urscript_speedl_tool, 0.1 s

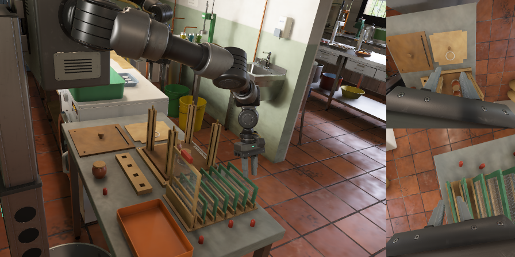R 292 634 952, 17 94 -29, -86 0 -50, 30. L -116 456 1416, 0 100 0, 99 0 16, 45. Base. Camera 762, 6 45 89, 99 -12 0

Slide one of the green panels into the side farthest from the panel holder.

speedl(in_tool([-0.018, 0.002, 0.055, 0.00, 0.00, 0.00]), a=5) # right
rq_move(186) # right
speedl(in_tool([0.000, 0.000, 0.000, 0.00, 0.00, 0.00]), a=5) # left
rq_move(151) # left
set_base([0.000, 0.000, 0.00])
